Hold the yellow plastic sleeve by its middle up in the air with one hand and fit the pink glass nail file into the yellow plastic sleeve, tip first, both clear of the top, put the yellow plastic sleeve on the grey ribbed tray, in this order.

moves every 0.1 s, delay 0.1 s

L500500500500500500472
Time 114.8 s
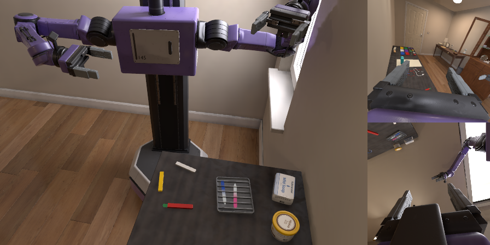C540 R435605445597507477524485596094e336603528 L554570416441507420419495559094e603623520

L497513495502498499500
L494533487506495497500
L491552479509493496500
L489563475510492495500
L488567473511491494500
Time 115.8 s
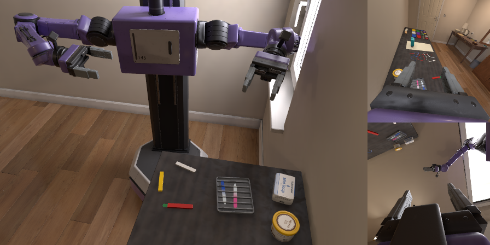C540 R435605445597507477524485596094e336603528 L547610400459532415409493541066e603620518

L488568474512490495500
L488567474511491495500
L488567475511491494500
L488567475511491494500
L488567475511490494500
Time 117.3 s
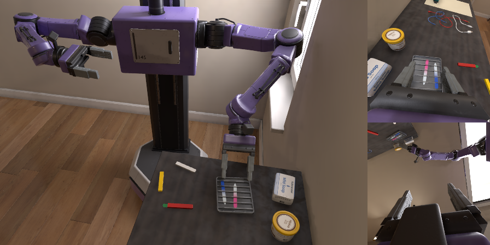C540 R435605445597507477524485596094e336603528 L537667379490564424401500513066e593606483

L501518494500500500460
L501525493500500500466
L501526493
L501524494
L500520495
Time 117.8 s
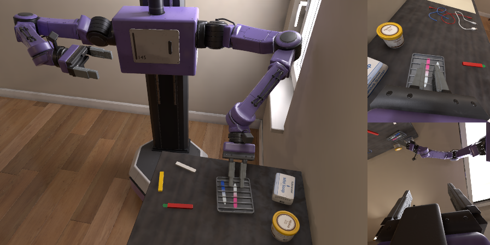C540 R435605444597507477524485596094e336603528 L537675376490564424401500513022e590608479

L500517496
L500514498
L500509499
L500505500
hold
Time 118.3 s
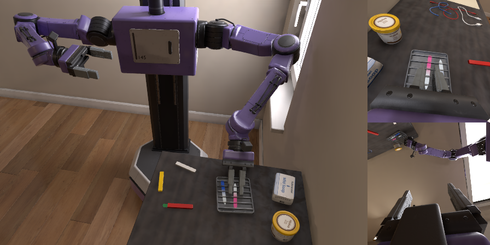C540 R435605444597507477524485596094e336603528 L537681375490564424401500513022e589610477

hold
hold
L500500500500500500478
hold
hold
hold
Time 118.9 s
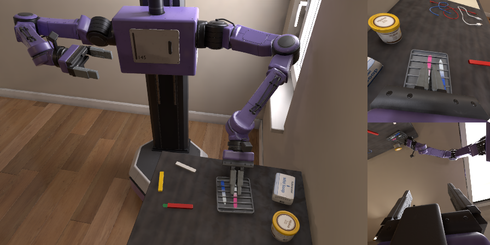C540 R435605445597507477524485596094e336603528 L537681375490564424401500513009e589610477

R503503497496498501460 L500496500
R509508490489495502460 L500488500
R514512484483492503460 L498478501500501501500
R518515479479491503474 L494469504500502501500
R520516478478490503500 L487464509499505503500
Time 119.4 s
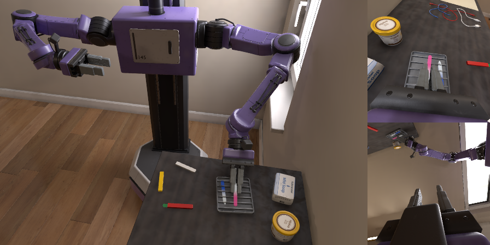C540 R438607441598507482519497598028e338596520 L537677375489564424401500513009e590608479

R520517478477490503500 L478463515498508504500
R519517479477490503500 L468466522497511507500
R519517479477490503500 L458470529496515509500
R519517479477490503500 L452474535496517510500
R520517478477490503500 L447475538496519511500
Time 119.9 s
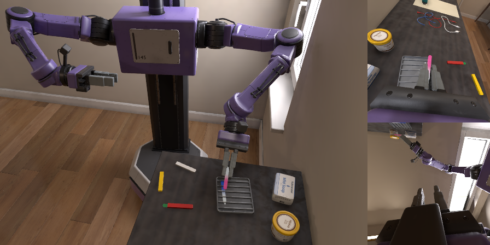C540 R445614433600507494504528596028e345591502 L526663383475560424404493527009e594606485

R519518478477490503500 L444476540496520512500
R519518478478490503500 L443476541495521512500
R519518479478490504500 L443477542495521513500
R519518479477491504500 L443477543495521513500
R519518478477491504500 L443477543495521513500
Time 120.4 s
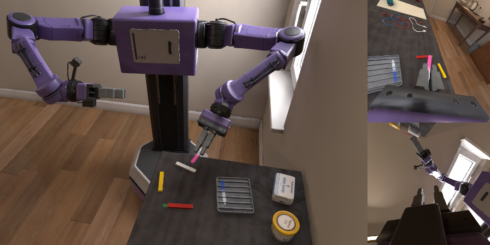C540 R453621424599512506489556582028e355592487 L504654398446549431417481552009e596607489

R519518478477491503500 L444476543495521512500
R518518477477490503500 L453480537496518510500
R518519478477490504500 L469487524
R518519478477490504500
R519519478478490504500
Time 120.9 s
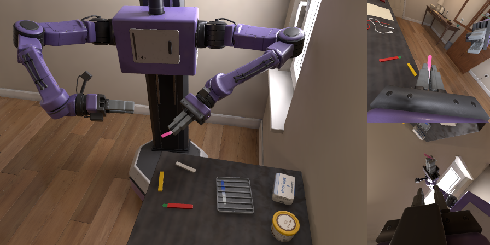C540 R461629415597519514476578557028e366596475 L486646412426537444434475570009e595607487

R519519477478490504500 L499500501500501501500
R519519477477490504500
R518519477477491504500
R518518477477491503500
R518518477477491503500
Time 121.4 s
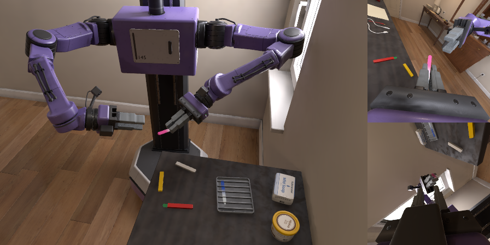C540 R468636406593530520466590526028e380600466 L485646413425536445435474571009e595607487

R518519477477490504500
R515516481481492503500
R510510488488495502500
R505504494494498501500
hold
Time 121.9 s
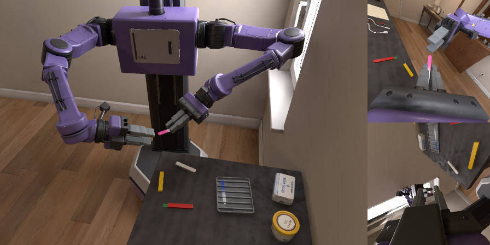C540 R474642399590538522461592499028e391605462 L485646413425536445435474571009e595607487

hold
hold
R506503505500500500488
R512505511500499499500
R513506514
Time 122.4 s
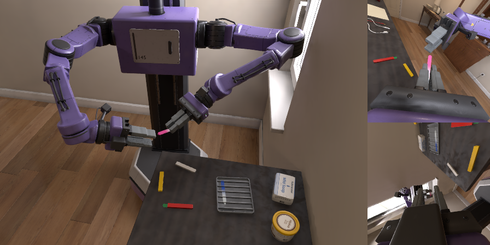C540 R475643399590539522461592497016e391604462 L485646413425536445435474571009e595607487

R512505513
R509504511
R508503509
R505502506
hold
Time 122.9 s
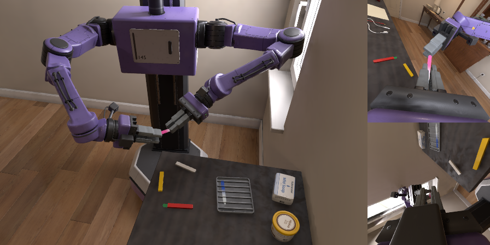C540 R479645404590538523462592497016e390604462 L485646413425536445435474571009e595607487

hold
hold
R500500500500500500484
hold
hold
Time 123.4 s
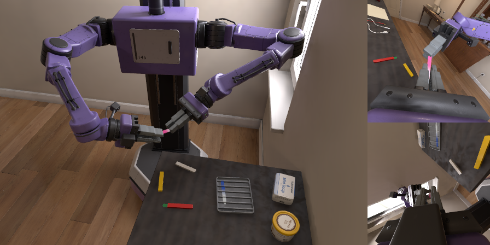C540 R480645404590538523462592497002e390604462 L485646413425536445435474571009e595607487

hold
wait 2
L500499501500500500519
hold
hold
L500500500
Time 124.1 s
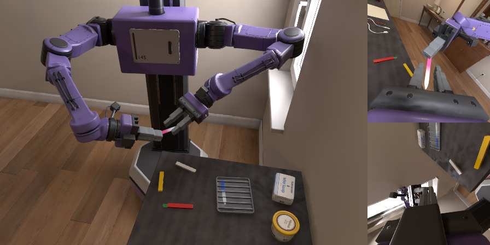C540 R480645404590538522462592497002e390604462 L485646413425537445435474571028e595607487

L504495502
L512486505
R497496496 L516483506500498499500
R491489488501501499500 L514486503501495497500
R488479481503503499500 L506499495503490495500
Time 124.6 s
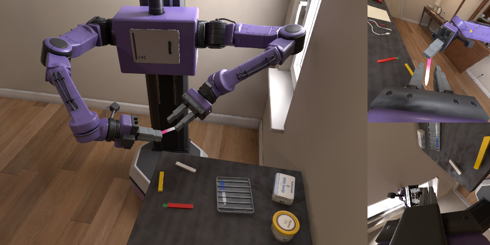C540 R479644403590538522462592497002e390604462 L489641414427537443433475570028e597605492

R490468477507504498500 L498512486505486492500
R495456477510506496500 L491523479505482491500
R502447479513508495500 L488527475505480490500
R507440481514509494500 L487528475505478490538
R509437482515510494500 L486528476505478490500
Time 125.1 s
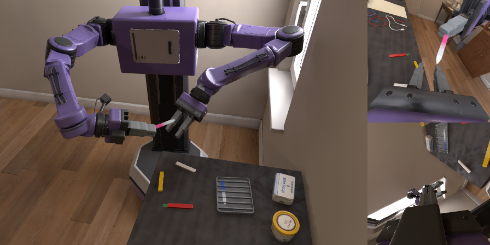C540 R477627394593531519466593513002e396601461 L487650407446550432416480551048e590603479

R508447485513508495500 L486528476505478490500
R505466491 L486529477505478490500
L487529476505478489500
L487530477506478489500
R500498499 L487530477506478489500
